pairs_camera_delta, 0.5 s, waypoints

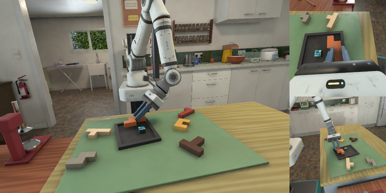R -32 85 623, -67 74 0, -29 -27 92, 23. Camera 312, -5 -96 -29

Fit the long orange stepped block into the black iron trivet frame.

position x=+2 y=+11 z=+4 rotation rx=+0.0 ry=+0.5 rz=+0.1 grip=-10
